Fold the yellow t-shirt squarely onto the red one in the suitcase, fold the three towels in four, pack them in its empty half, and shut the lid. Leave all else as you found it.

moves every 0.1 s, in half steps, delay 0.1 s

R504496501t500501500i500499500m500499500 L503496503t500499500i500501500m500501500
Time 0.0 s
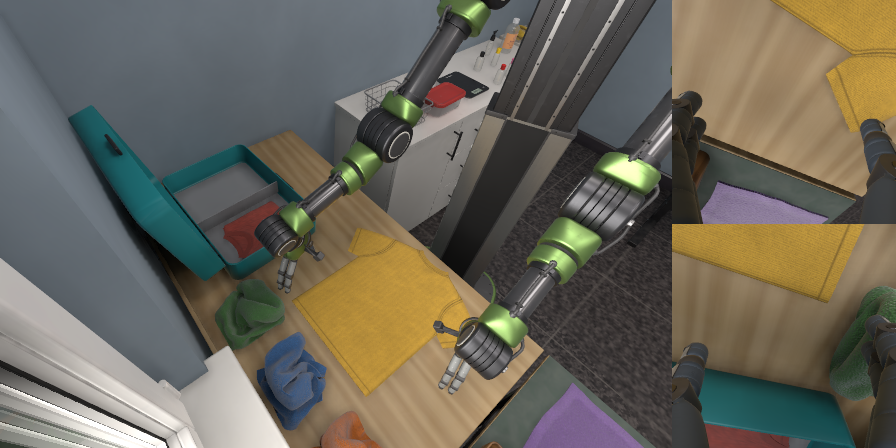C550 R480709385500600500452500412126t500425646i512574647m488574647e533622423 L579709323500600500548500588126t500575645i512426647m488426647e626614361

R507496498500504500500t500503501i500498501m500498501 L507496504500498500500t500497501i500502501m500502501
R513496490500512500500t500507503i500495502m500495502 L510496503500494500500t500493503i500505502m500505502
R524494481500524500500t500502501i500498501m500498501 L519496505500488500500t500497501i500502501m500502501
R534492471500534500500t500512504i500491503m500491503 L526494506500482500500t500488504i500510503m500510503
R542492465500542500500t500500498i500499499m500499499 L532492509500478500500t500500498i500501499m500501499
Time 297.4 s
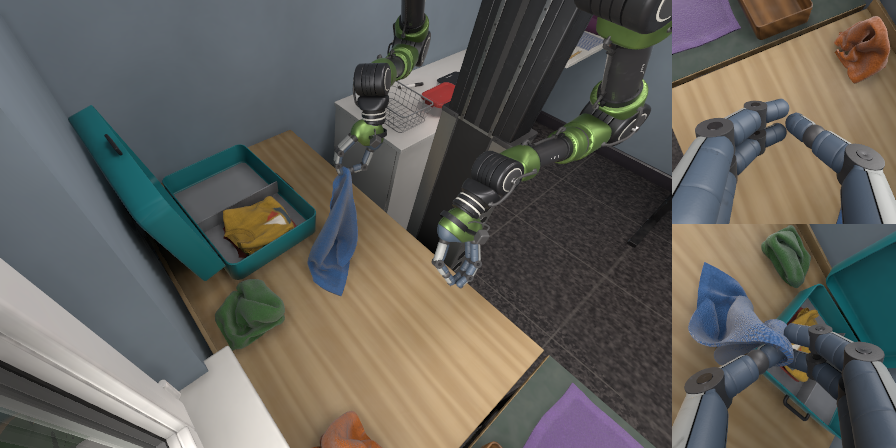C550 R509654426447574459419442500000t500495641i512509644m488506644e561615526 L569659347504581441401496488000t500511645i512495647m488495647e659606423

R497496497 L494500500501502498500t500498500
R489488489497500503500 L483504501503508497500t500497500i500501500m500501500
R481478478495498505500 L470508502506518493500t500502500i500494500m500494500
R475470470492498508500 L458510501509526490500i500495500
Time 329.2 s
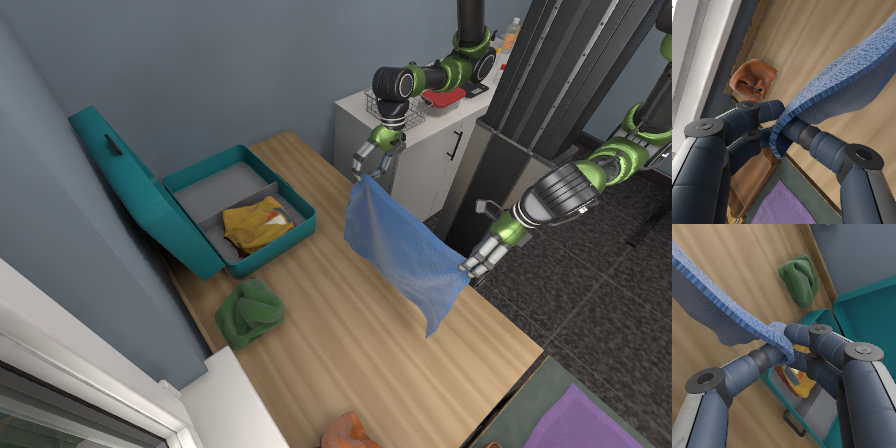C550 R521652418449572453422438490000t500495641i512509645m488506644e600612499 L574652350441572463529562573000t500505641i512492644m488494644e671612408

R500500500 L498500499
hold
hold
hold
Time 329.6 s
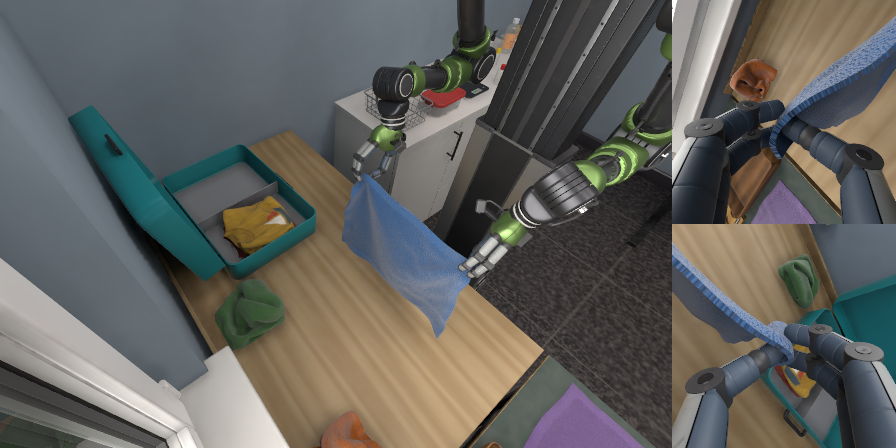C550 R521652418449572453422438490000t500495641i512509645m488506644e600612499 L574652350441572463529562573000t500505641i512492644m488494644e670612408

hold
hold
hold
hold
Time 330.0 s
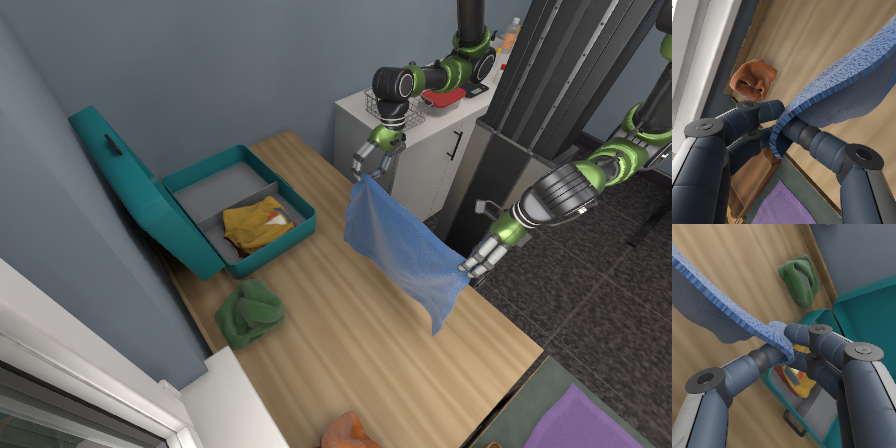C550 R521652418449572453422438490000t500495641i512509645m488506644e600612499 L574653350441572463529562573000t500505641i512492644m488494644e670612408

hold
hold
hold
hold
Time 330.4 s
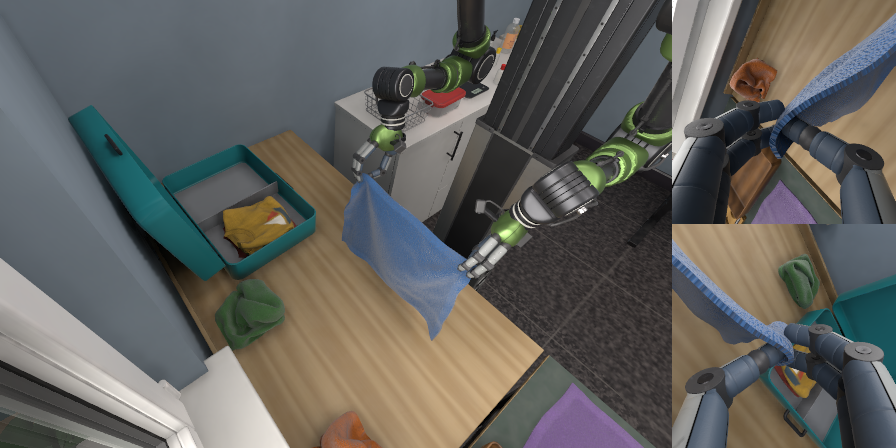C550 R521652418449572453422438490000t500495641i512509645m488506644e600612499 L574652350441572463529562573000t500505641i512492644m488494644e670612408

hold
hold
hold
hold
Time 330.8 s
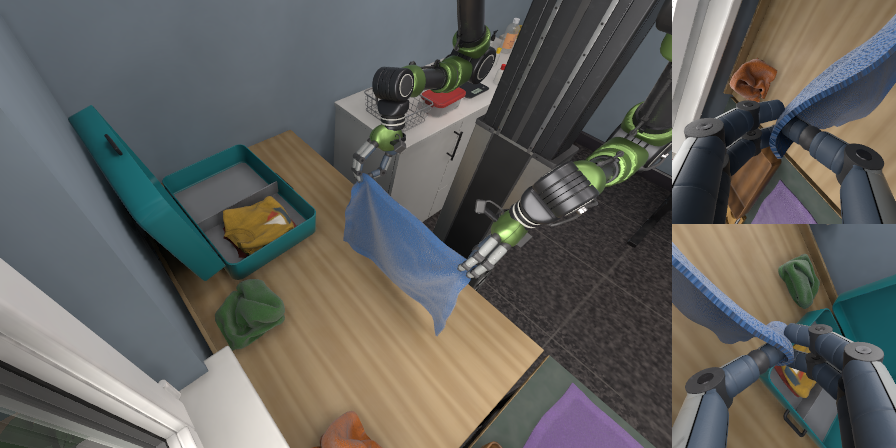C550 R521652418449572453422438490000t500495641i512509645m488506644e600612499 L574652350441572463529562573000t500505641i512492644m488494644e670612408

hold
hold
hold
hold
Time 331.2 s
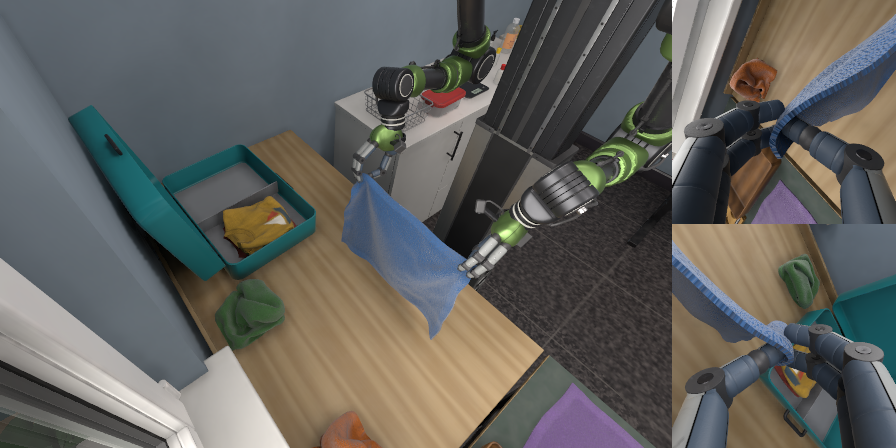C550 R521652418449572453422438490000t500495641i512509645m488506644e600612499 L574653350441572463529562573000t500505641i512492644m488494644e670612408

hold
hold
hold
hold
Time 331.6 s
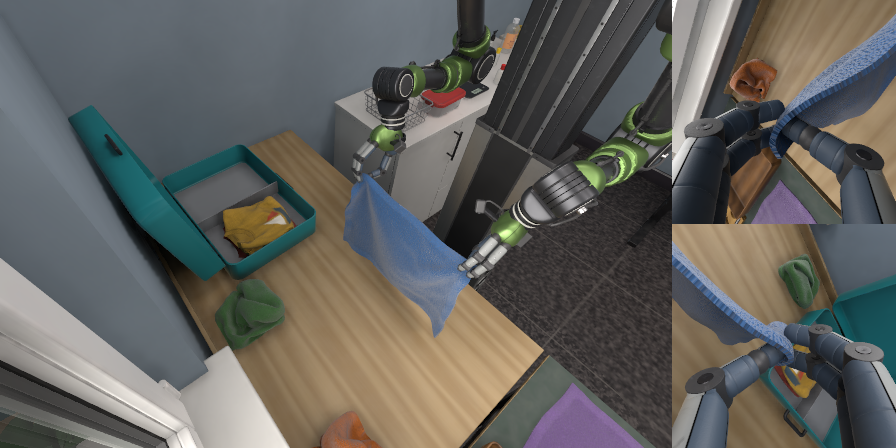C550 R521652418449572453422438490000t500495641i512509645m488506644e600612499 L574652350441572463529562573000t500505641i512492644m488494644e670612408

hold
hold
hold
hold
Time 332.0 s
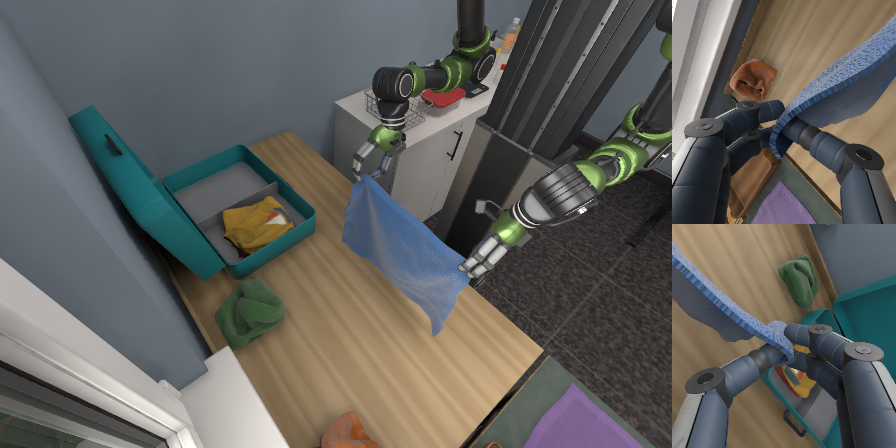C550 R521652418449572453422438490000t500495641i512509645m488506644e600612499 L574652350441572463529562573000t500505641i512492644m488494644e670612408

hold
hold
hold
hold
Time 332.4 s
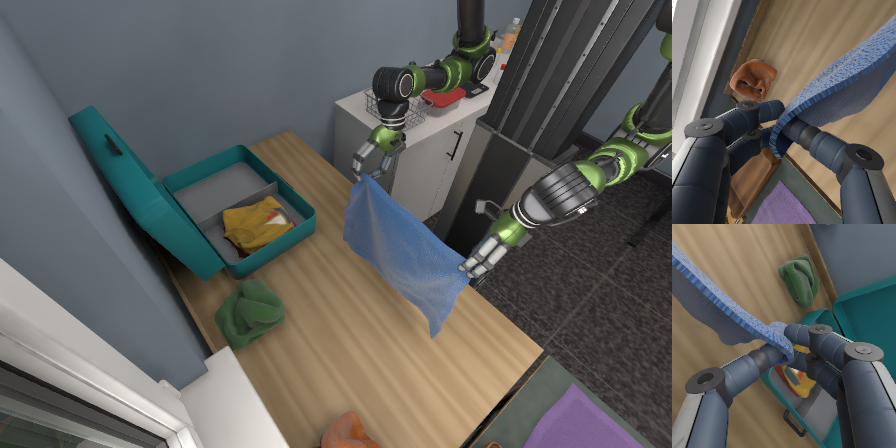C550 R521652418449572453422438490000t500495641i512509645m488506644e600612499 L574652350441572463529562573000t500505641i512492644m488494644e670612408

hold
hold
hold
hold
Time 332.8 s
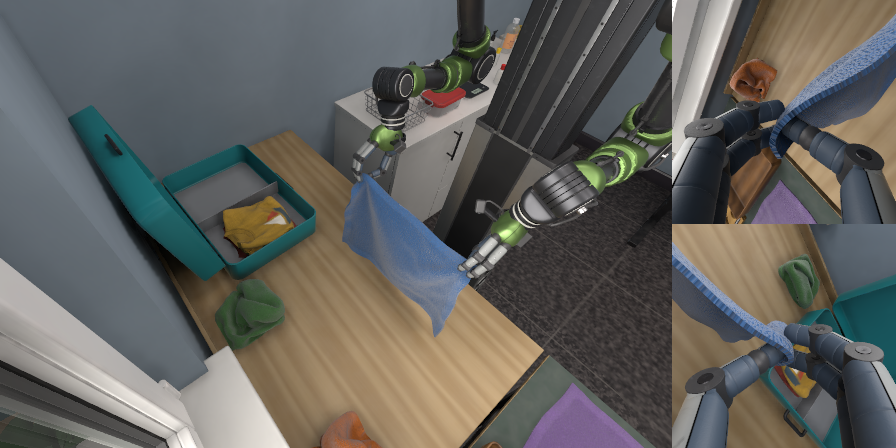C550 R521652418449572453422438490000t500495641i512509645m488506644e600612499 L574652350441572463529562573000t500505641i512492644m488494644e670612408

R490498493 L490498491
R480498484499500502500 L480496484498500501500
R467496476501502504500 L470496475496500501500
R461496470501502504500 L463496470496498501500
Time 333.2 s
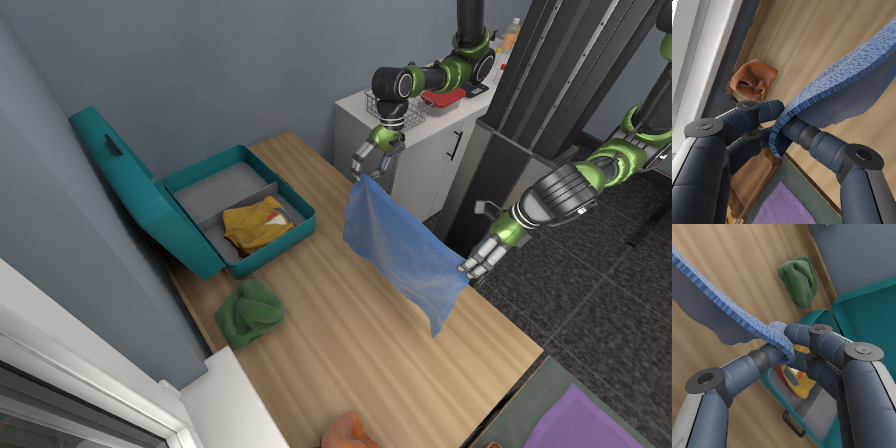C550 R520652417449571453422438490000t500495641i512509645m488506644e598614497 L572652349441571462529562572000t500505641i512492644m488494644e668614406

R456494466500502506500 L456494466494498500500
R454492464500502506500 L454492464494498500500
R454492464500502506500 L452492463494498500500
R452492463500502506500 L452492463494498500500
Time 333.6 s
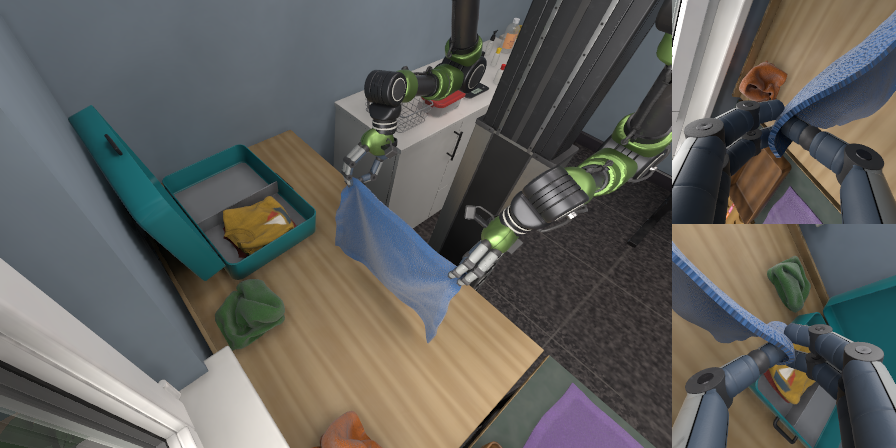C550 R513651412446570453424435491000t500495641i512509645m488506644e591619493 L565651343441570460528565571000t500505641i512492644m488494644e662619400

R452492463500502506500 L452492463493498502500
R450492463500502506500 L452492463
R452494463 L452494463495498503500
R452494463500502506500 L452494463496498501500
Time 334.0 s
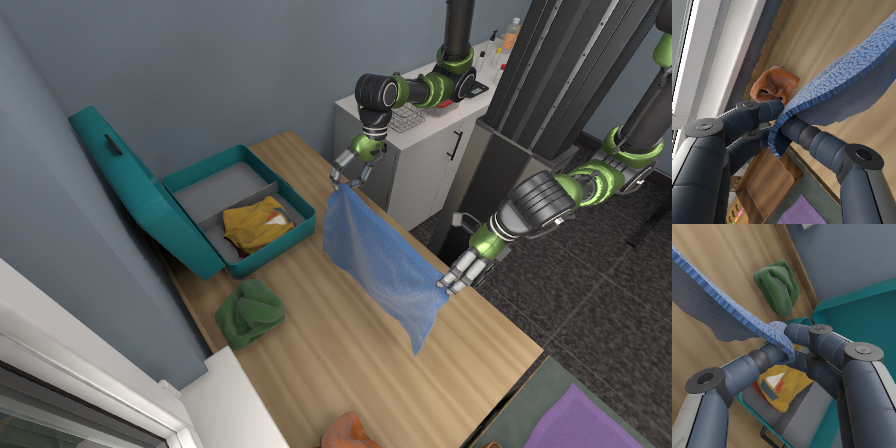C550 R505650406443568454427433492000t500495641i512509645m488506644e584622486 L558650337441568457527567569000t500505641i512492644m488494644e654622395

R452496463 L452496463496498501500
R452498463 L452498463496500501500
R452500463499500502500 L453500461
R452502465 L453502461498500501500
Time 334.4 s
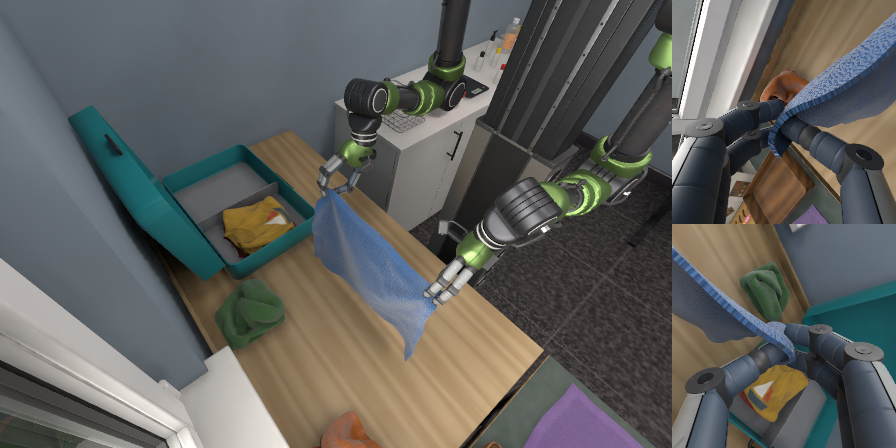C550 R497650400441567455428431492000t500495641i512509645m488506644e577625480 L550650331441567455526569568000t500505641i512492644m488494644e646625389

R452502465499500502500 L453502461
R454504466499500502500 L454504464
R459508469 L459508469499500502500
R465514475 L468514474
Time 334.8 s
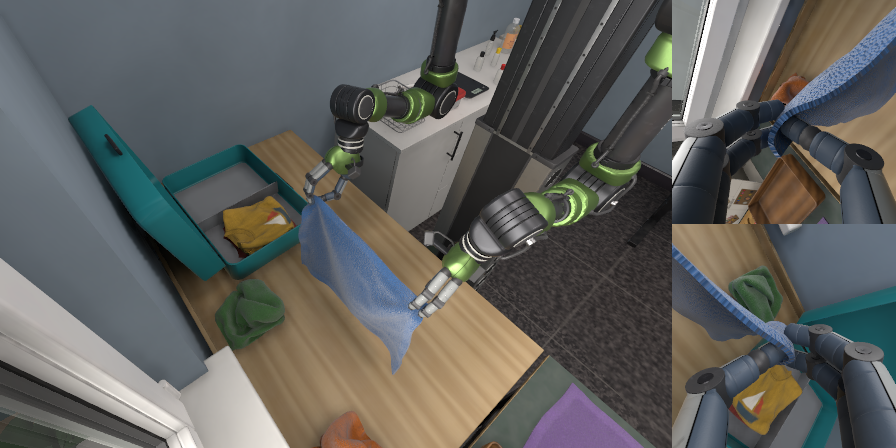C550 R489650394441566455428431492000t500495641i512509645m488506644e570627473 L542651325441566454526569567000t500505641i512492644m488494644e638627384

R479522486500500500500 L481522486500500500500
R495530496501500496500 L495530496501500496500
R512536510504500495500 L512536510504500495500
R524536519504500493500 L524536517504500493500
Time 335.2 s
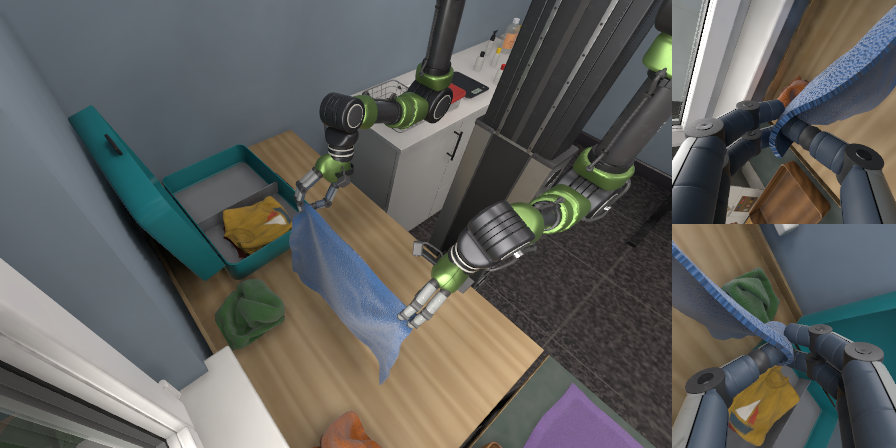C550 R486654391441567455428431492000t500495641i512509645m488506644e568627471 L539654322441567455526569567000t500505641i512492644m488494644e636627383

R534534526506500493500 L535534525506500493500
R539530530506500493500 L540530528506500493500
R542528533506500493500 L542528533506500493500
R544526536504500493500 L546526534504500493500
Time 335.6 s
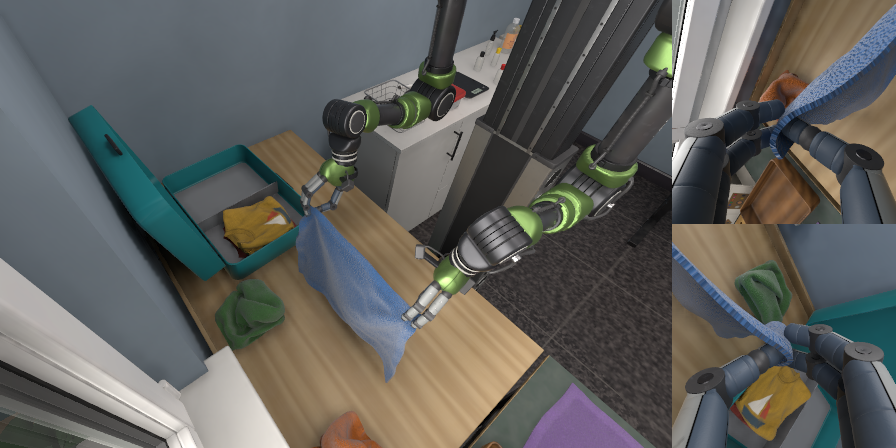C550 R491660395444570457425434490000t500495641i512509645m488506644e572626475 L544660326444570457529566570000t500505641i512492644m488494644e641626386

R544524536504500493500 L546524536504500493500
R546522536504500493500 L546522534504500493500
R546522536506500493500 L546524534506500493500
R546524534506500493500 L546524534506500493500
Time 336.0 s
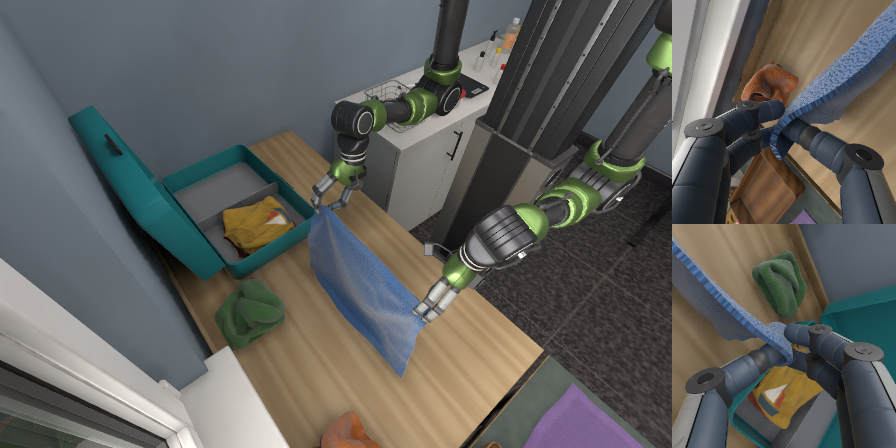C550 R497664401446574459423437488000t500495641i512509645m488506644e578625480 L551664331446574459531563571000t500505641i512492644m488494644e647625390

R544528534507500492500 L546526534507500492500
R544528534507500492500 L544528534507500492500
R542530533507500492500 L542530533507500492500
R542530533507500490500 L542532533507500492500
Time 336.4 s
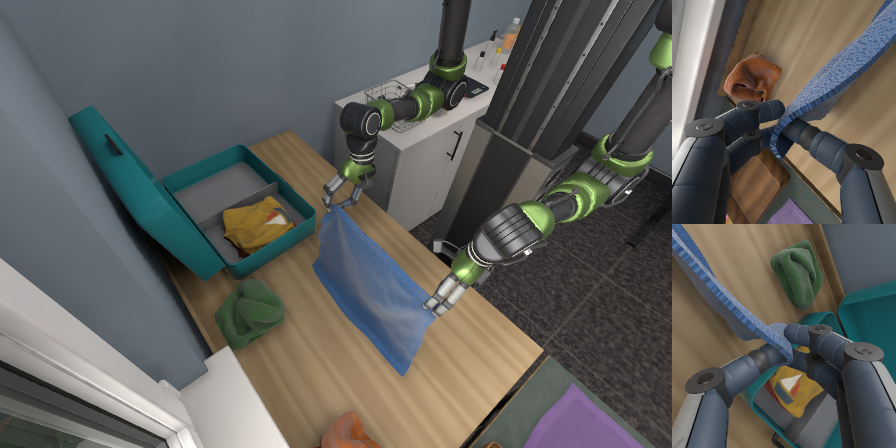C550 R504668406450577461420441486000t500495641i512509645m488506644e582623484 L558668337450577461534559573000t500505641i512492644m488494644e652623393

R541530533507500490500 L541530533507500490500
R542532533507500490500 L542532533507500490500
R541532531507500490500 L541532531507500490500
R541534531507500490500 L541534531507500490500
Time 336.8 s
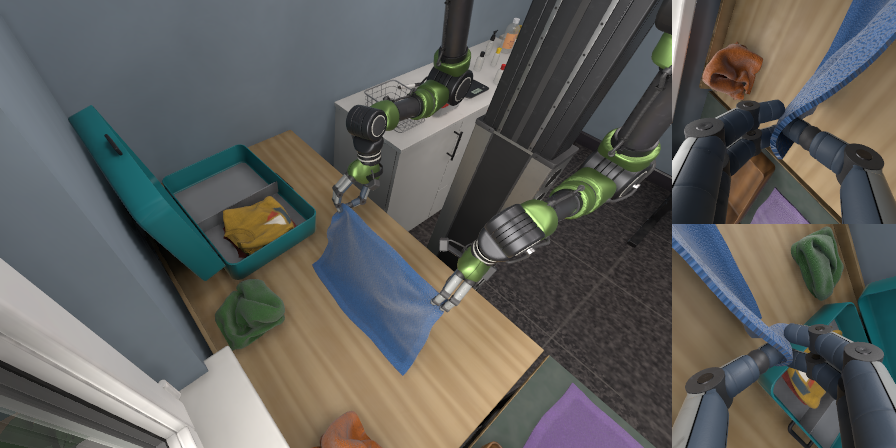C550 R511674411454581464417446484000t500495641i512509645m488506644e585622488 L564674342454581464537554575000t500505641i512492644m488494644e656622396

R539534530509498490500 L539534530507500490500
R537538530509498490500 L538538528509500490500
R534542526509500490500 L534542526509500490500
R531546523507500490500 L531544523509500490500
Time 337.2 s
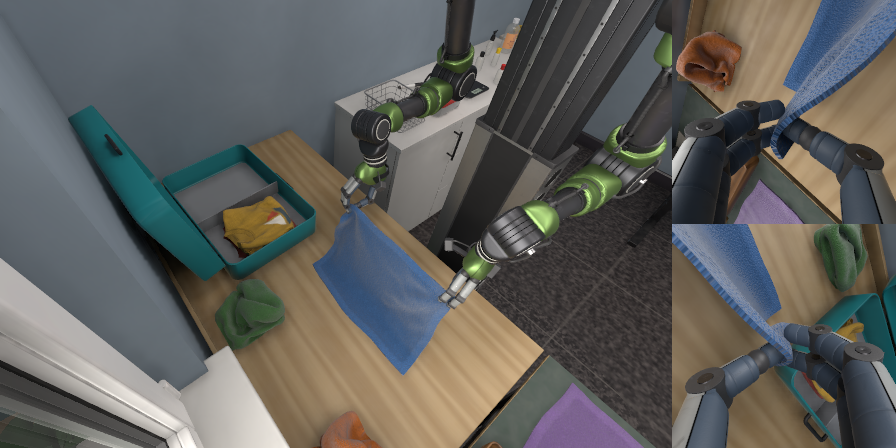C550 R517679416458585468415451481000t500495641i512509645m488506644e588620491 L571679347458585468540549578000t500505641i512492644m488494644e659620398

R527548520507500490500 L527548522507500490500
R525550520507500490500 L525550520507500490500
R525548520507500490500 L525550520507500490500
R524546517507500490500 L524546517509500490500
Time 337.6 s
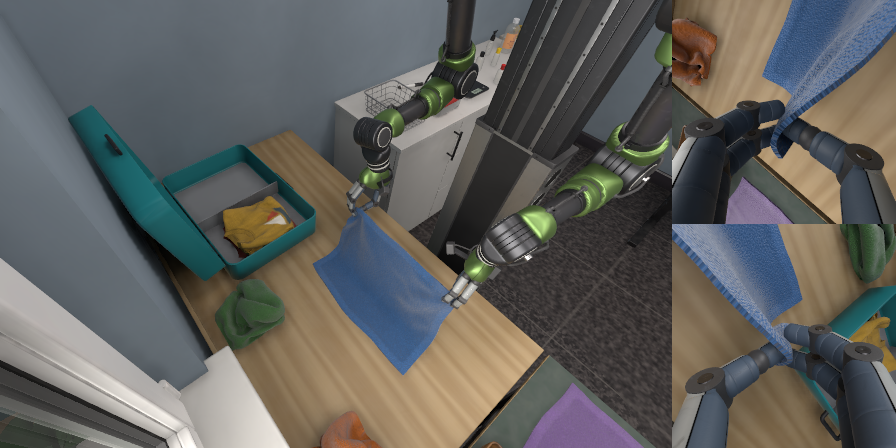C550 R522687419463588471412457480000t500495641i512509645m488506644e588620491 L575687350463588471542543580000t500505641i512492644m488494644e660620398

R522542517507500492500 L522542517507500492500
R517536513506500493500 L517536513506500493500
R512524510 L512524510
hold
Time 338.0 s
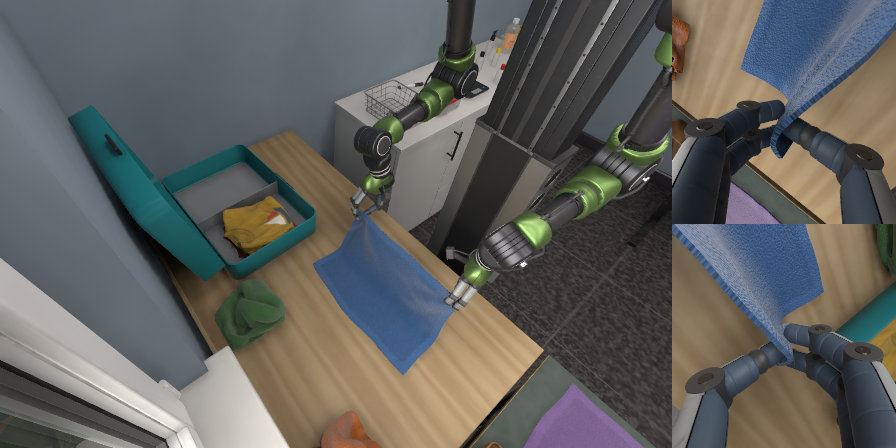C550 R525694422467591475410462478000t500495641i512509645m488506644e588620491 L578694353467591475544538581000t500505641i512492644m488494644e660620398

hold
hold
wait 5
R492502493 L492502491
R481504488 L482504482
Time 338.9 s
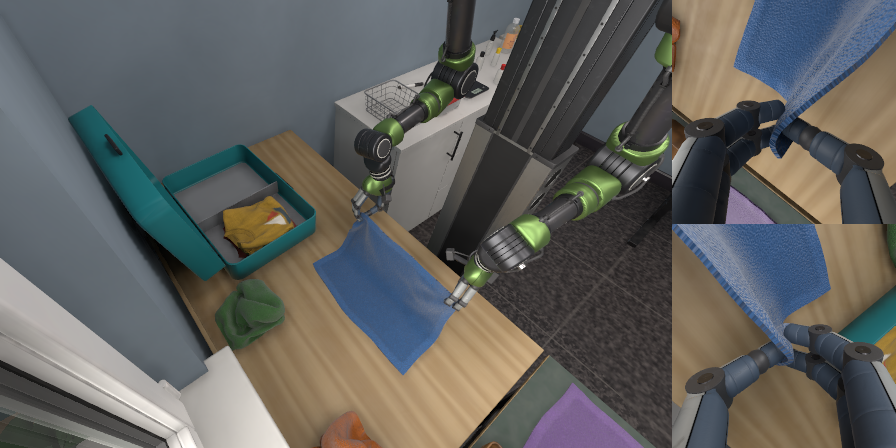C550 R525695422468591475410462478000t500495641i512509645m488506644e588620491 L579695353467591475544538581000t500505641i512492644m488494644e660620398

R470508481 L470508473
R464510475 L463510469
R458514471 L458514465
R456516471 L459516463
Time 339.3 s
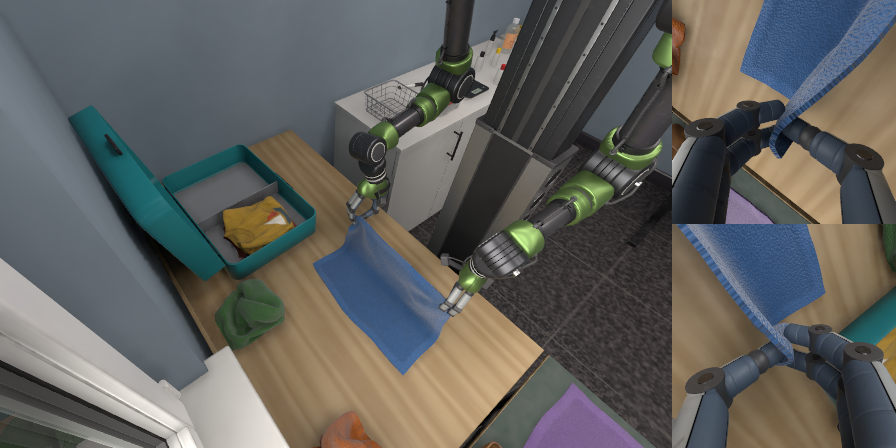C550 R520696419468591475410462478000t500495641i512509645m488506644e584622487 L574696348467591475544538581000t500505641i512492644m488494644e654622395

R456520471501500498500 L459520463501500498500
R458524471 L459524463
R458526471503500497500 L458526465501500496500
R458530473 L458530465503500497500
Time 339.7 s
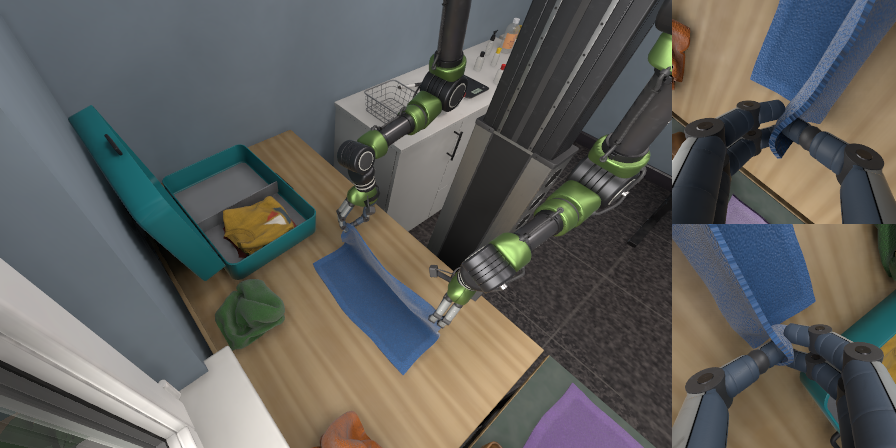C550 R513700414469592475410463478000t500495641i512509645m488506644e578625480 L567700343468592476545537582000t500505641i512492644m488494644e646625390

R460532474503500497500 L460532466503500497500
R462534474503500497500 L462534466503500497500
R464536475504500495500 L463534469504500495500
R464536475504500493500 L465536469504500493500
